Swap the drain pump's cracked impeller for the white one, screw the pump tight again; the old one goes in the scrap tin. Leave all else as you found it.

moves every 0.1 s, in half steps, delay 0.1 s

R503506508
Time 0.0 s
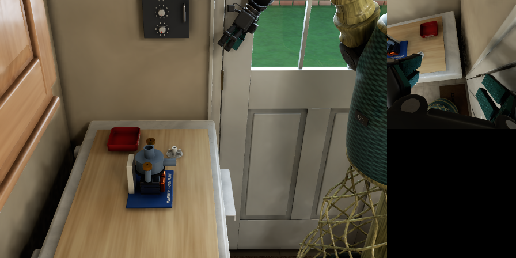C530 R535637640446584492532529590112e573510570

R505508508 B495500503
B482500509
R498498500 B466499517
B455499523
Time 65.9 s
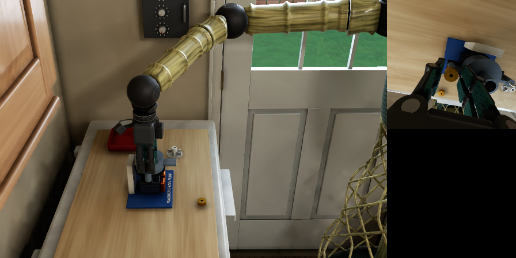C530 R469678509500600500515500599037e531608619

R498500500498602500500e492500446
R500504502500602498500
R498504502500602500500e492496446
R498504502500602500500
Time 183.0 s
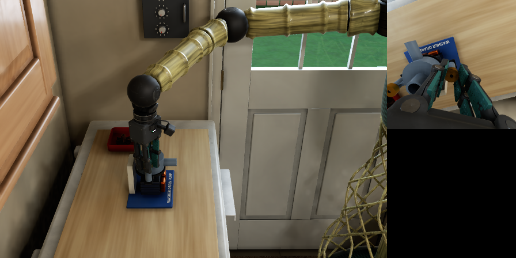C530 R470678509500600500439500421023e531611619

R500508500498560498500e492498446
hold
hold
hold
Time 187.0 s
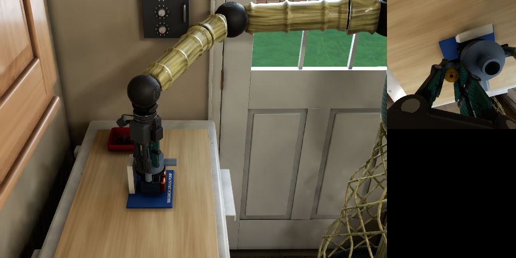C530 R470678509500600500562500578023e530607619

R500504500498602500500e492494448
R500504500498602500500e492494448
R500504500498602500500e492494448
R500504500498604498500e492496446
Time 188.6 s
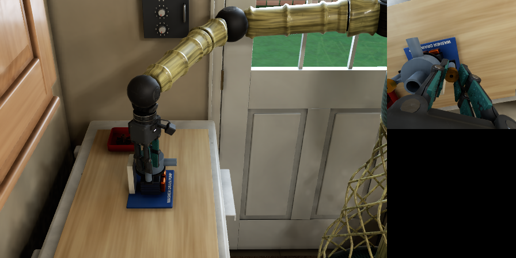C530 R470678509500600500445500416023e531610619

R500504500498576500500e492496448
R500504500498534500500
hold
hold
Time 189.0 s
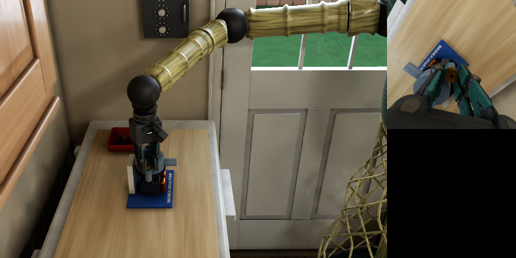C530 R470678509500600500410500456023e531611619

R500504500500486500514
R500502500500470500500
R498502502498440500500e490488448
R498502504498412498500e492492450
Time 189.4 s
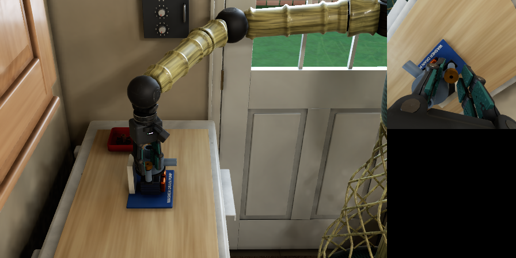C530 R470678508500600501415500447037e531611619

R498504504500400498500
R498504502500398500500e490484446
R500504500500398500500
R500504502500398500500e490490444
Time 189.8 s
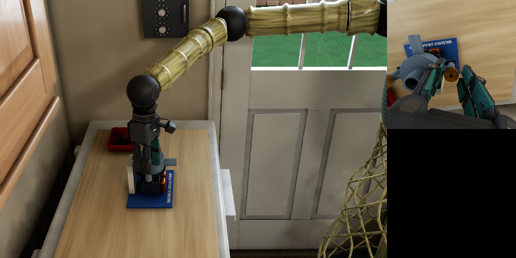C530 R470678509500600500469500405037e531610619

R498500502500398500500
R498504502500398500500e490488444
R498504500500398500500
R498504500500398500500e490484444
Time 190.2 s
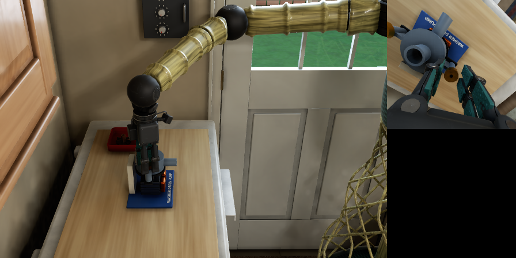C530 R470678509500600500543500410037e531609619

R498500502500398500500e492490448
R500504502500398500500
R500504502500398500500e490484446
R498502502500398500500e490484446
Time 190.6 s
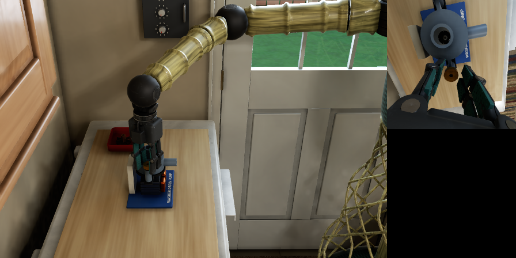C530 R470678509500600500593500464037e531608619

R500504502500398498500e492486448
R498504502500398498500e492486446
R498504502500398500500e492490446
R498504502500398500500
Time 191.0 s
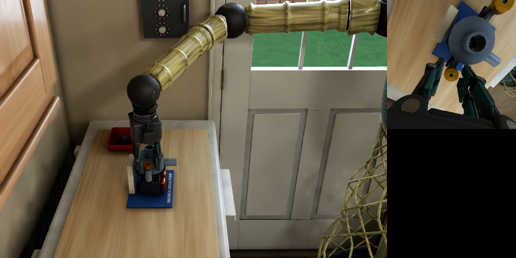C530 R470678509500600500592500538037e530607619

R500504502500398500500e490488444
R500504500500398500500
R498504502500398500500e492488448
R498502502500398500500e492488448
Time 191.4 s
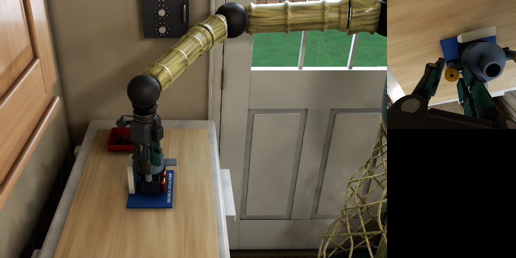C530 R470678509500600500541500591037e530606619

R498504502500398500500e492488448
R498504500500402500481e492488446
R498502500500442500500
R500502502500496500500
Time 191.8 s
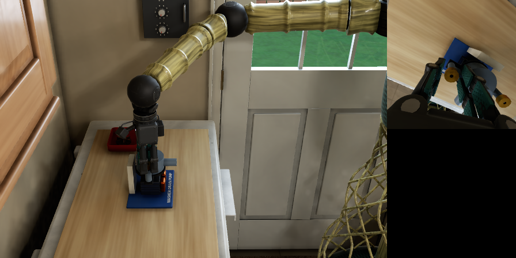C530 R470678509500600500467500595035e530606619

R500504500500548500500e492490446
R500504500498582498500
R500504500498598498500e492494446
R500504500500604500500e492500444
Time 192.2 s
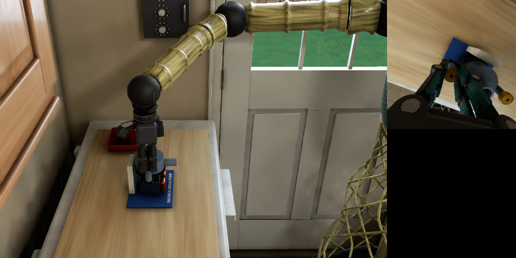C530 R470678509500600500491500600023e530606619

R500504500500604500500
R500504500498602500500e492492448
R500504500498602500500e492494448
R500504500498602500500e492494448
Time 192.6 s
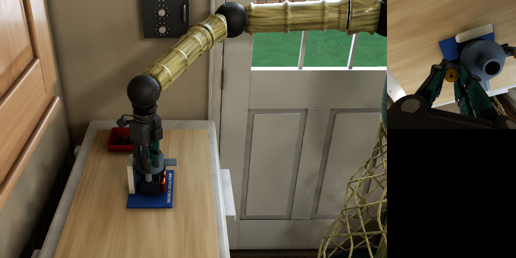C530 R470678509500600500563500578023e530607619

R500504500498602500500e492494448
R500504500498602500500e492496448
R500504500498602500500
R500504500498602500500e492496448
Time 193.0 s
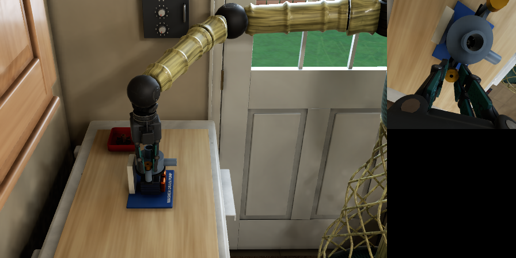C530 R470678509500600500599500513023e531608619

R500504500500602500500
R500504500500602500500e492500444
R500504500498602500500
R500504500498602500500e492496448
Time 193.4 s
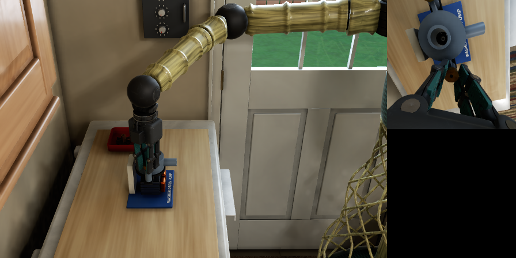C530 R470678509500600501581500442023e531608619

R500504500498602500500e492496448
R498504500498602500500e492500446
R498504500498602500500
R498504500498602500500e492498446
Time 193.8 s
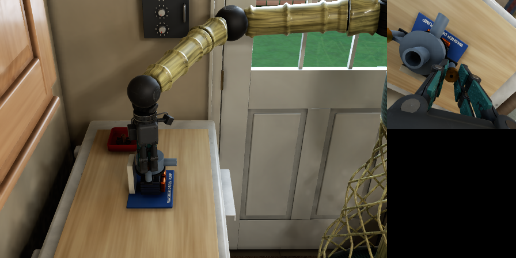C530 R470678509500600500519500402023e531610619

R500504500498602500500
R500504500498602500500e492496448
R500504500498602500500e492498448
R500504500498602500500
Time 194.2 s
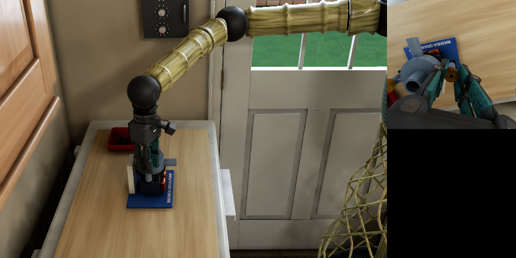C530 R470678509500600500446500416023e531610619

R500504500498576500500e492498448
R500504500498536500500
hold
hold
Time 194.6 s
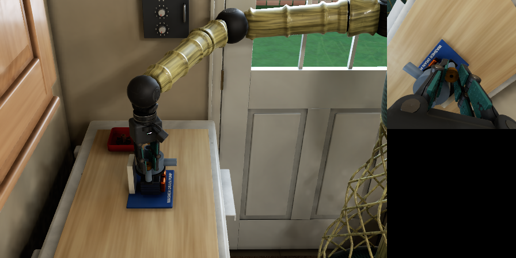C530 R470678509500600500410500456023e531612619

R500504500500496500514
R500504500500486500500
R498502502500470500500
R498502504500440498500e492490448
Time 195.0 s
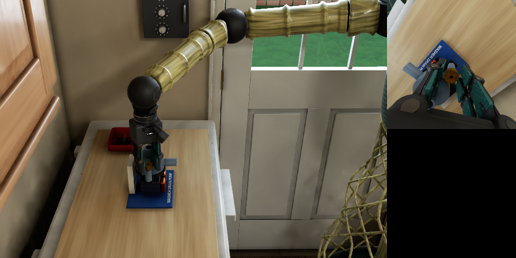C530 R470679508500600500412500452038e531611619

R498502502500412498500
R500506502500400500500e490488446
R498502502498398500500
R500504502500398498500e490486444
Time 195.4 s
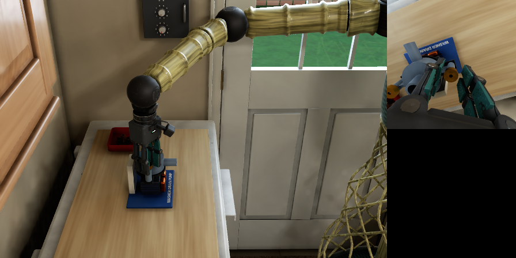C530 R470678509500600500452500412037e531610619

R498502502500398500500
R498504500500398500500e490486444
R498502502500398500500e492492448
R500504502500398500500
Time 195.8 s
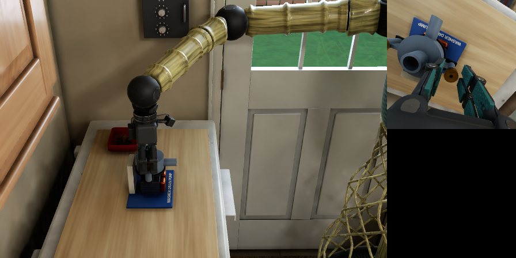C530 R470678509500600500525500403037e531609619

R498504502500398500500e490486444
R498502502500398500500
R500504502500398500500e490486446
R498502502500398500500e490490444
